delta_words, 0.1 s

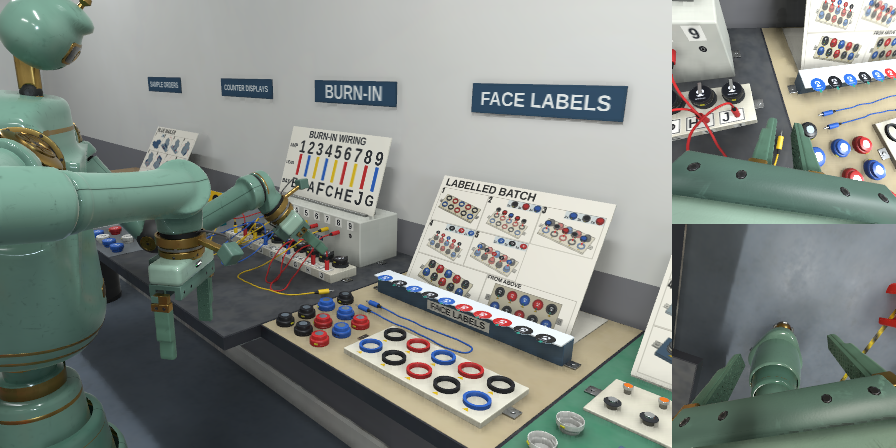R -221 371 731, -1 100 0, -20 0 -98, 110. L -41 409 1233, 68 71 20, 28 1 -96, 21. Base. Camera 528, 0 28 96, 100 1 0

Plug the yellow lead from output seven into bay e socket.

R away 1 L right 1 down 41 near 9 cw 1 B500500500
